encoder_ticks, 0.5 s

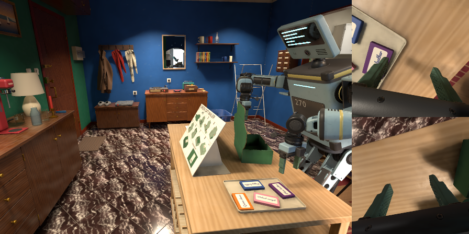R joints 113 51 -99 123 -91 84 -108, 399 -213 969, 0 0 -100, 0 100 0, 70. L joints 92 67 -86 109 -100 81 -29, 438 359 898, -1 0 -100, -95 -31 1, 80. Torso joints 463. Base. Camera 1000 1060 1351, -9 -96 -28, -100 9 -1
3333,2629,926,3447,1012,3002,814,70,3098,2805,1072,3286,914,2975,1714,80,463,0,0,2048

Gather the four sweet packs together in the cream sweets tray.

3333,2628,925,3445,1012,3002,813,70,3098,2805,1072,3284,915,2975,1713,80,463,-4,66,1987
